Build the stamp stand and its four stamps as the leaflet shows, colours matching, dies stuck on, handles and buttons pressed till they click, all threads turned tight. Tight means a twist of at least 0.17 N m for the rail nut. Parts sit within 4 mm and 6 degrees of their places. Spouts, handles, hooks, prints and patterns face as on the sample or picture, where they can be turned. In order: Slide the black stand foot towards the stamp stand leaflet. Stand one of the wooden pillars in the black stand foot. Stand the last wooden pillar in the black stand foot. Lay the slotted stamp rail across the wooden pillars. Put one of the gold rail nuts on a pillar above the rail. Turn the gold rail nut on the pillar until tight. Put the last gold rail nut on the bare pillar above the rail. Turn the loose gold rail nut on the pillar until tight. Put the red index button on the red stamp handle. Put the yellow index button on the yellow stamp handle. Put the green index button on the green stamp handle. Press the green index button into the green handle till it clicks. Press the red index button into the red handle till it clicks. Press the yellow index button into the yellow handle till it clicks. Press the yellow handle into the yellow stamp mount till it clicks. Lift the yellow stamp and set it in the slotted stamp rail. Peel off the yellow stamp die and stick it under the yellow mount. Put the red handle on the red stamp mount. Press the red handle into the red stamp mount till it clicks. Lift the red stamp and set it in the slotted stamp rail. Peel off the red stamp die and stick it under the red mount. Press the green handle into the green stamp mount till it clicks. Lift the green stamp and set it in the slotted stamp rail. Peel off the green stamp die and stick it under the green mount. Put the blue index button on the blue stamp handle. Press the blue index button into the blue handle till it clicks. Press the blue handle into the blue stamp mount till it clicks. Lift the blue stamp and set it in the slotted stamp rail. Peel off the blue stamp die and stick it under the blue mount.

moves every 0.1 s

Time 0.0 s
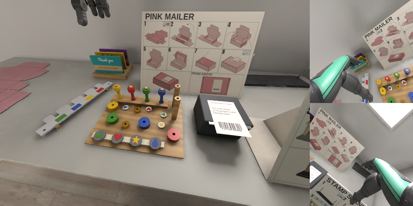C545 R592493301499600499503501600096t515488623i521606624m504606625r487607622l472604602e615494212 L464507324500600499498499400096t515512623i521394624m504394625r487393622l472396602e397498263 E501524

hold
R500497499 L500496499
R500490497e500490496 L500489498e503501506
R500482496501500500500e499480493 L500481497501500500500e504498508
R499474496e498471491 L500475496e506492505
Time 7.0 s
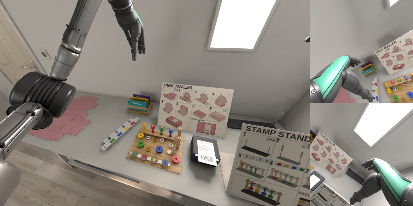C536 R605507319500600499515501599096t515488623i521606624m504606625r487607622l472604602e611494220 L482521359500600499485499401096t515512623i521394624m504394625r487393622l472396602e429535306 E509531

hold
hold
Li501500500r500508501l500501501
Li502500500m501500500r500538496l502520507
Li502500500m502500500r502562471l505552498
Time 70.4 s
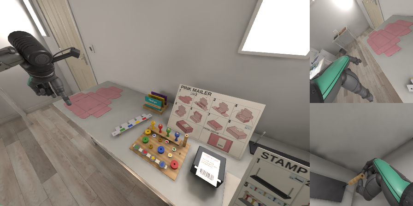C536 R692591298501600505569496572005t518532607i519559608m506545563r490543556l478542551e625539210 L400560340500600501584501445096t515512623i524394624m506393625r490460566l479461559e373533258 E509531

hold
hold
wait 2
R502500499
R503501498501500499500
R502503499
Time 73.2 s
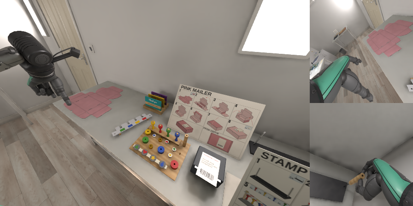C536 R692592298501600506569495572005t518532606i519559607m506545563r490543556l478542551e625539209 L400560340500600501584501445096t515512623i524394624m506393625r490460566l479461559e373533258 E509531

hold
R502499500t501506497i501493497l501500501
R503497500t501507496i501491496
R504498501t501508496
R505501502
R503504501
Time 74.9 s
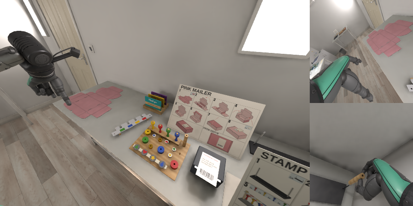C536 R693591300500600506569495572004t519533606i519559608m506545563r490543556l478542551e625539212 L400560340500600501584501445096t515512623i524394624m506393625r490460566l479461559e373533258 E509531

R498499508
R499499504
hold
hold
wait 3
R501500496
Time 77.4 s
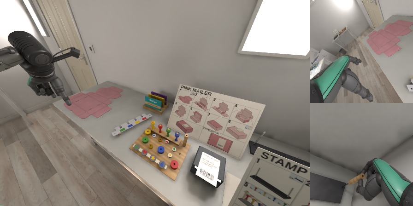C536 R694593298500600506569495572004t517532607i518559608m506545563r490543556l478542551e625539211 L400560340500600501584501445096t515512623i524394624m506393625r490460566l479461559e373533258 E509531

hold
R500501500
R500503500t501505497i501493496l500500499
Rt501503498i501495497
Rt501502499i501496498m500500501r500500501l500499501
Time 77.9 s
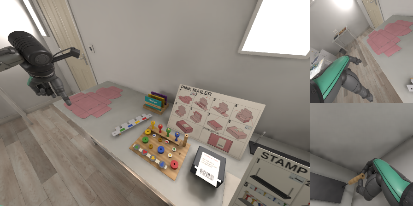C536 R694594298500600506569495572005t518532607i518559608m506545563r490543556l478542551e625539211 L400560340500600501584501445096t515512623i524394624m506393625r490460566l479461559e373533258 E509531

Rm500500502r500500502l501499502
hold
Ri501495498m500499502
R500501501t500503498m500500501
R501502502i501494497m500500499
R499502501t500504498r500500499l500500499
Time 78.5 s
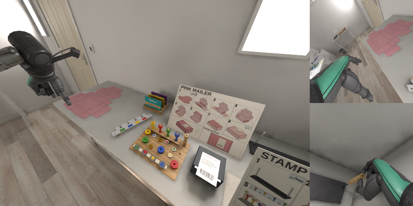C536 R694595298500600506569495572005t518532607i519559608m506545565r490543558l479541552e625539212 L400560340500600501584501445096t515512623i524394624m506393625r490460566l479461559e373533258 E509531

R497501499m500500498
R498500497l500501499
R500501496r500501499
R503502497i501494497
R504502500t500505497
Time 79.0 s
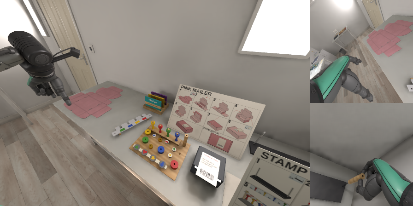C536 R695595297501600506569495572005t518532607i519559608m506544563r490543556l478542551e625539211 L400560340500600501584501445096t515512623i524394624m506393625r490460566l479461559e373533258 E509531

R502501503i501493497m500501499
R499501504
R498501502
R497501499
hold
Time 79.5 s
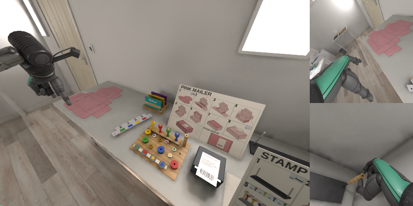C536 R694596298501600506569495572005t518532607i518559608m506545563r490543556l478542551e625539212 L400560340500600501584501445096t515512623i524394624m506393625r490460566l479461559e373533258 E509531

R501500498t500506497i501492496
hold
R500500500
hold
R500500500
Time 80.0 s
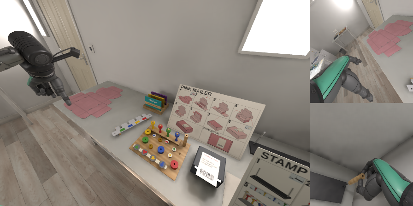C536 R694596298500600506569495572005t517532607i518559608m506545563r490543556l478542551e625539211 L400560340500600501584501445096t515512623i524394624m506393625r490460566l479461559e373533258 E509531

hold
hold
R500506500
R500512500t501505498i501493497
R500520500t501504498i501494497
R500525500
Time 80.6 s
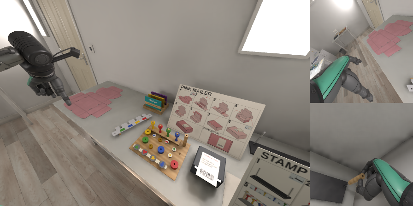C536 R694601298500600506569495572005t518532607i518559608m506545563r490543556l478542551e625539212 L400560340500600501584501445096t515512623i524394624m506393625r490460566l479461559e373533258 E509531

R500529499
R500529500t500503498
R500528499t500504498
R500526499
R500520499
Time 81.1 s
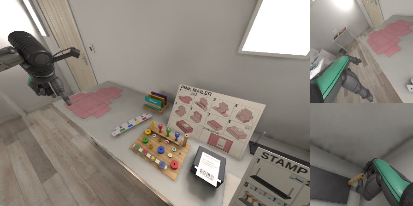C536 R694616298501600506569495572005t518532607i518559608m506545563r490543556l478542551e625540217 L400560340500600501584501445096t515512623i524394624m506393625r490460566l479461559e373533258 E509531

R500514499
R500510499
R500508499
hold
hold
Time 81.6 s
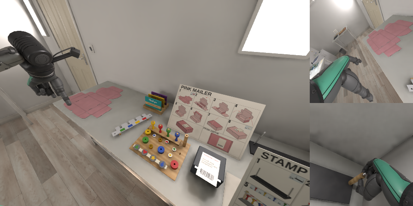C536 R695620298501600507569495572005t518533606i518559608m506545563r490543556l478542551e625541220 L400560340500600501584501445096t515512623i524394624m506393625r490460566l479461559e373533258 E509531

hold
R500501499t500503499i501495498
Rt500501500i500498500
R500500499t500499500i500501500
Rt500498500
Rt500498500i500502500
Rt500497500i500502500
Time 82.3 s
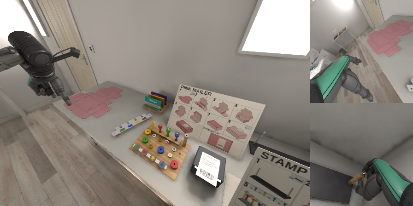C536 R694620297501600506569495572008t518531606i518561608m506545563r490543556l478542551e625541219 L400560340500600501584501445096t515512623i524394624m506393625r490460566l479461559e373533258 E509531

Rt499494500i499506499m500499502r500499501l500499501
Rt499494500i499508500m500499505r500499502l500500503
Ri499506500m500500506r500497504l500499504
Rm500500506r500497504
Rm500500505r500499506l501497504
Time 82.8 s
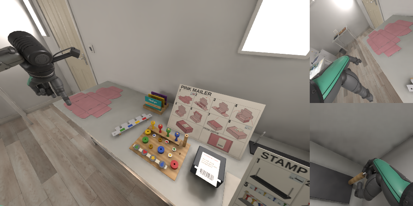C536 R694620297501600506569495572018t517524606i517570608m506545569r490540560l478541555e625541219 L400560340500600501584501445096t515512623i524394624m506393625r490460566l479461559e373533258 E509531

Rm500499505l501498503
R500496500r500501503l501499503
R500490500r500500502
R500479500
R500466500l500500501
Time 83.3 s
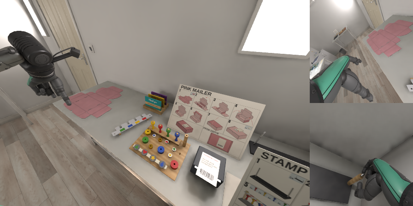C536 R694616297501600506569495572018t517524606i517570608m506544574r490540566l479539559e625541217 L400560340500600501584501445096t515512623i524394624m506393625r490460566l479461559e373533258 E509531

R495460502
R489461505
R477467511
R464475518
R454481522
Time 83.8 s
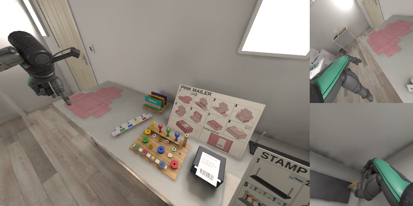C536 R685599302501600507569495572018t517524606i517570608m506544574r490540566l479539560e624539209 L400560340500600501584501445096t515512623i524394624m506393625r490460566l479461559e373533258 E509531

R451483523
R450485523500498500500
R450487521500496501500
R449490518499493501500e499502501
R447493514498490500500e499502501
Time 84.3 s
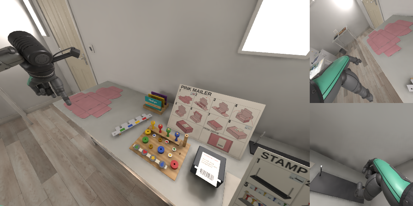C536 R659591313501600506566495575018t517524606i517570608m506544574r490540566l479539560e624539208 L400560340500600501584501445096t515512623i524394624m506393625r490460566l479461559e373533258 E509531

R446495512498488500500e499501501
R445497510499486500500e499499501
R444499508498484500500e499499503
R444500507498483500500e501499505
R444501508498484501500
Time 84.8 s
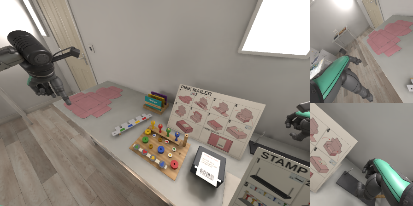C536 R630589318501600503544497590018t517524606i517570608m506544574r490540566l479539560e624539209 L400560340500600501584501445096t515512623i524394624m506393625r490460566l479461559e373533258 E509531

R444502509498485501500
R444502509498486500500
R445503509499487500500
R445505509499489500500
R445506510499490501500e500492528
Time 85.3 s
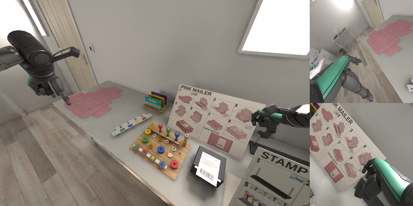C536 R601591323501600500521499598018t517524606i517570608m506544574r490540566l479539560e625537218 L400560340500600501584501445096t515512623i524394624m506393625r490460566l479461559e373533258 E509531

R445506511500491501500e499489531
R445506511500493501500
R446508511500494500500
R445508511500494500500
R445508511500494500500
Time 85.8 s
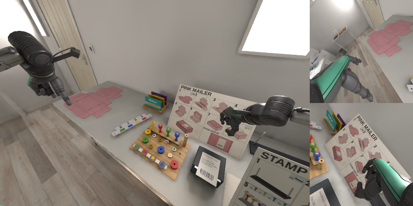C536 R573595329501600500508500600018t517524606i517570608m506544574r490540566l479539560e622533237 L400560340500600501584501445096t515512623i524394624m506393625r490460566l479461559e373533258 E509531

R445508511500494501500e484495543
R446508511500494501500e481495542
R448509511500494500500e478499541
R455510510501495500500e480500534
R468516506500496501500
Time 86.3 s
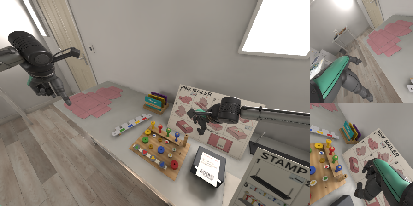C536 R545600335501600500498500600018t517524606i517570608m506544574r490540566l479539560e612532259 L400560340500600501584501445096t515512623i524394624m506393625r490460566l479461559e373533258 E509532

R480518504
R489521503
R494522501501499500500
R498517500
R499510499
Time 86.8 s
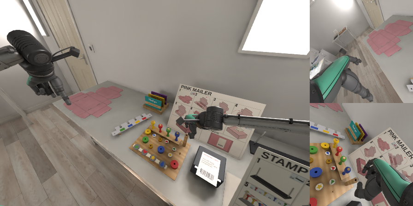C536 R539610336500600500495500600018t517524606i517570608m506544574r490540566l479539560e608536264 L400560340500600501584501445096t515512623i524394624m506393625r490460566l479461559e373533258 E509531

R500504499500500500500
hold
hold
hold
hold
R500500500e498492502
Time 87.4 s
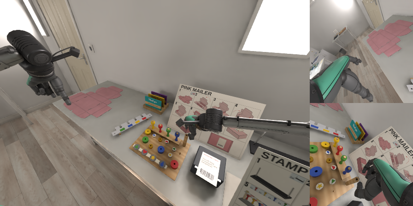C536 R539611336500600500495500600018t517524606i517570608m506544574r490540566l479539560e608537264 L400560340500600501584501445096t515512623i524394624m506393625r490460566l479461559e373533258 E509531

Re494483505
Re494477505
R499500500e492476506
R499501499e489474507
Re491479505
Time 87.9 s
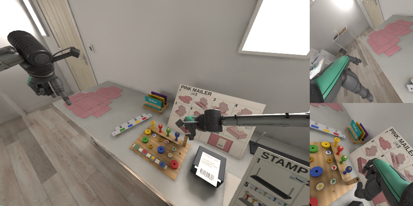C536 R539612336500600501495499600018t517524606i517570608m506544574r490540566l479539560e604526267 L400560340500600501584501445096t515512623i524394624m506393625r490460566l479461559e373533258 E509531

hold
R501501499499500500500
hold
hold
hold
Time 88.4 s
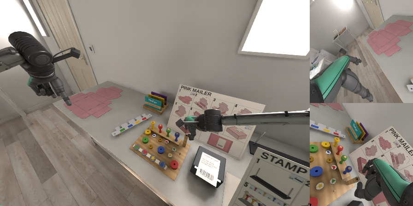C536 R539612336500600500495500600018t517524606i517570608m506544574r490540566l479539560e603524268 L400560340500600501584501445096t515512623i524394624m506393625r490460566l479461559e373533258 E509531

R500506500e502508500
R500513499e504516500
R501518499
R501519500
R500517499
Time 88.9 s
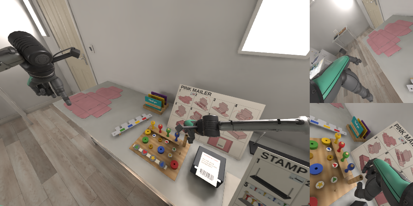C536 R539619336500600500495500600018t517524606i517570608m506544574r490540566l479539560e603530269 L400560340500600501584501445096t515512623i524394624m506393625r490460566l479461559e373533258 E509531

R500512499
R500506500
hold
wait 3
Rt500503500i500497500
Rt500505500i500495500
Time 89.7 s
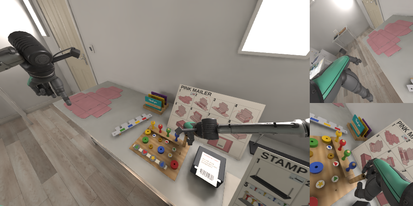C536 R539622336500600500495500600017t517525606i517569608m506544574r490540566l479539560e603532269 L400560340500600501584501445096t515512623i524394624m506393625r490460566l479461559e373533258 E509531

Ri500495500
Rt500503500i501495500
Ri501495500
Rt500502500i501495500
Rt500503500i500495500
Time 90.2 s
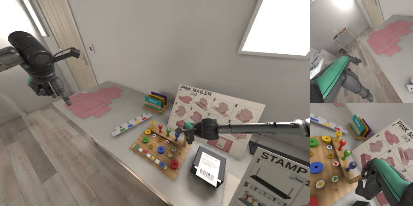C536 R539622336500600500495500600008t517530607i518561608m506544574r490540566l479539560e603532269 L400560340500600501584501445096t515512623i524394624m506393625r490460566l479461559e373533258 E509531

Rt500503500i500495500
Rt500500499i500498499
Rt501502498i501497497m500500497r500500497l501500498
Rt501503498
Rt501505498i501495498m500500497r500500497l501500497
